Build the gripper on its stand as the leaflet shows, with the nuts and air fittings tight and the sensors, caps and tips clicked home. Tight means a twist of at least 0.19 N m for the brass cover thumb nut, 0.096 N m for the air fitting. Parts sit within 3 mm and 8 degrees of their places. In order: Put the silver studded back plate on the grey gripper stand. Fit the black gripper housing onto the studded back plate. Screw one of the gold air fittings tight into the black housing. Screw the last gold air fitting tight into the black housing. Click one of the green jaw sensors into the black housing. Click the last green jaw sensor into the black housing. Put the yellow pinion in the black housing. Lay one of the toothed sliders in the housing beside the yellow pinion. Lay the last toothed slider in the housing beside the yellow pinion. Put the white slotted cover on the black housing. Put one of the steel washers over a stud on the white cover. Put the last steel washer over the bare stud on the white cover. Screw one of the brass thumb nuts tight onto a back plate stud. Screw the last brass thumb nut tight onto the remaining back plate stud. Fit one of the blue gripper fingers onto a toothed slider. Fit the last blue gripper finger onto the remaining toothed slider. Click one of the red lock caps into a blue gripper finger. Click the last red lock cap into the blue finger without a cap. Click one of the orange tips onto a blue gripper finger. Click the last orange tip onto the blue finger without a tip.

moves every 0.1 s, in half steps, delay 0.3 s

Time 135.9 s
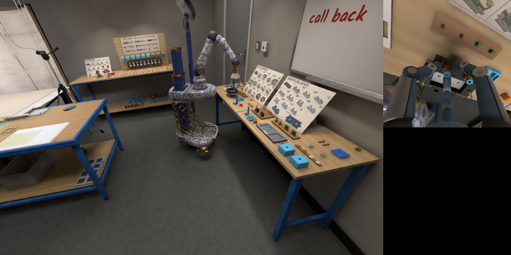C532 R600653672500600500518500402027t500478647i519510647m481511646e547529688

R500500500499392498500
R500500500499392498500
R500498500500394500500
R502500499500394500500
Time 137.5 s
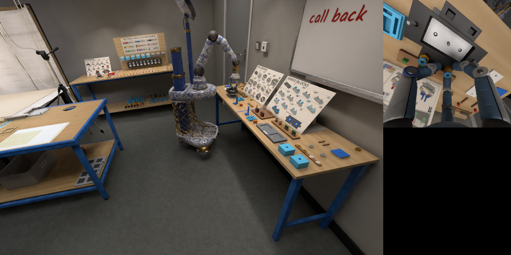C532 R601653672500600500469499595027t500478647i519510647m482510646e546529669

R499500498500424500500t500505500i495497500m503498501
R499500498500452500500
R498500501500476500500t500505500i495497500m504498500
Rt500505500i495497500m505497500
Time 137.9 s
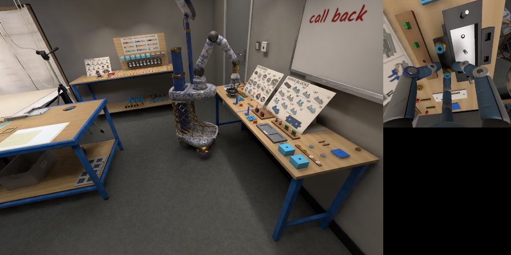C532 R601653672500600500412500548027t500478647i519510647m482510646e546530665

R500498500t500505500i495497500m505497500
R500498500500500500500t500505500m503499500
Rt500503498i495497497m505497497
Rt500506496i491495494m510495494
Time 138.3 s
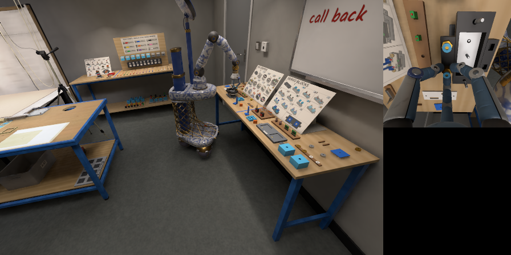C532 R600653673500600500406500533015t500485647i513507647m486508647e546530663

Rt500507495i489494493m511494493
R500500500500514500500i490495494m510494494
R500500500500536500500t500507497
R502498499500564500500
R500498500502592499500
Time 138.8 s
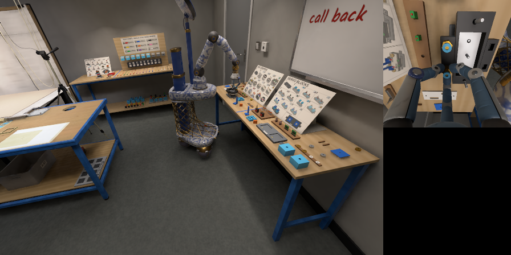C532 R600653673500600500406500534012t500486646i511506647m487507647e545530663

R500498500502606499500t500508496i489495494m510493494
R500498500500610500500t500509496i487494493m511492493
R502498499501612502500t500510495i486493492m513491492
R500498500501612502500e501498528
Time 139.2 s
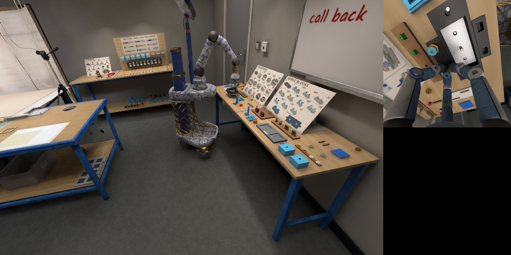C532 R600653672500600500439500579012t500486646i512506647m487508646e546529666

R500498500500610500500m512491493
R500498500500610500500
R502498499502612499500
R500498500503612501500
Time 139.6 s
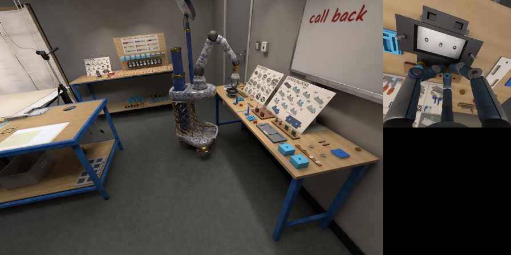C532 R600653672500600500519500598012t500486646i512506646m488508646e546529671

R500498500501610502500
R500500500501610502500
R500500500500612500500
R500498500500612500500i485494492
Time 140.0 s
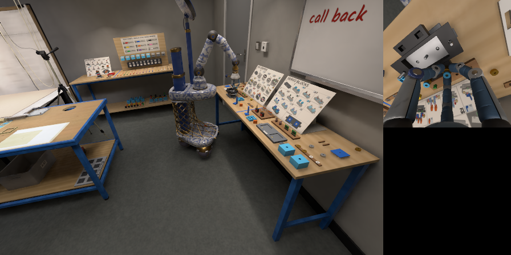C532 R600653672500600500586500550012t500486646i512506646m488508646e546529676

R500498500501610502500
R500500500503610501500
R500500500500612500500e502502527
R499498498501612502500
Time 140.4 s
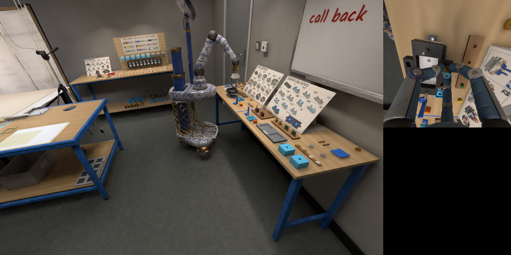C532 R600653672500600500595500468012t500486646i511506646m488508646e546529680

R500500500501610502500
R499500498501610502500i486494492m512490492
R498498501500612500500
R498498501500612500500
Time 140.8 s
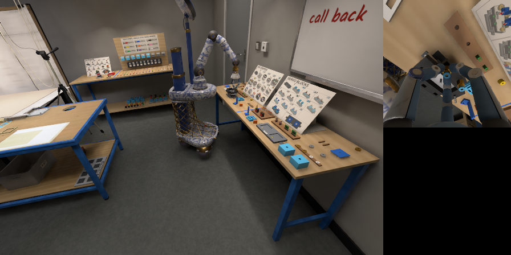C532 R601653672500600500539500408012t500486646i511506646m488507646e547529685

R500500500501610502500
R500500500501610502500e505508535
R500500500501610502500
R500500500501610502500
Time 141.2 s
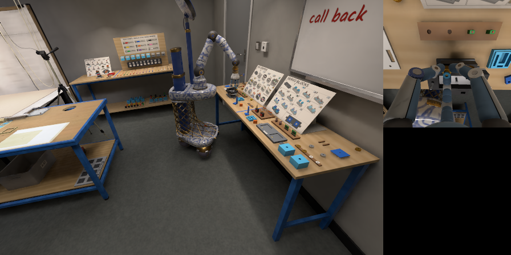C532 R600653672500600500456500410012t500486646i511506646m487507646e547530690

R499500498501612502500
R498500501499612503500
R500500500499598503500
R500500500501574502500e504514533
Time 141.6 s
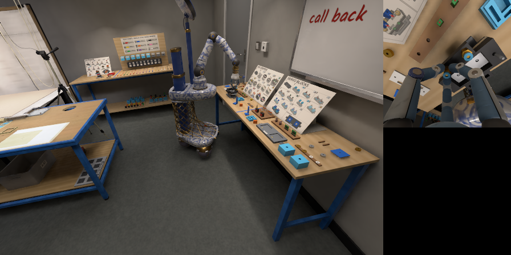C532 R600653672500600501404500473012t500486646i511506646m487507646e549532697

R500498500500546500500
R500498500500520500500
Rt500508496i488496494m510491494
Rt500506497i490497495m508492495
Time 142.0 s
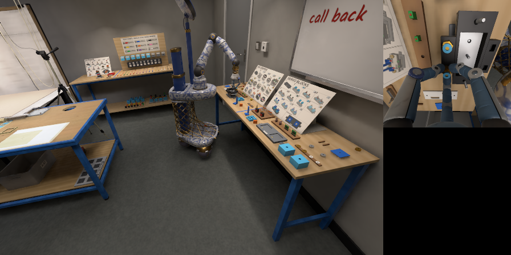C532 R600653672500600500408500538012t500486646i511506646m487507646e550535705

hold
Rt500507497m508493495
hold
Rt500504499i495498498m504496498
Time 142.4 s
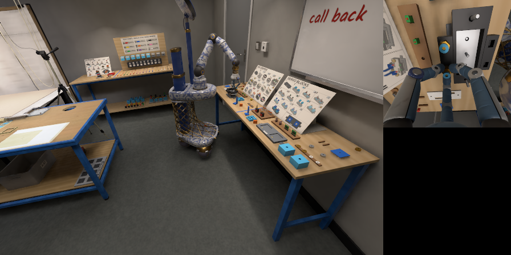C532 R600653672500600500410500543012t500486646i511506646m487507646e550535706

Rt500499500i500499500m501500500
Ri501500500m499500500
Rt500498500i501501500m499500500
Rt500498499i501501499m498501499
Rt500497499i502501499m498501499
Rt500495500i506503500m496503500
hold
Rm498502500
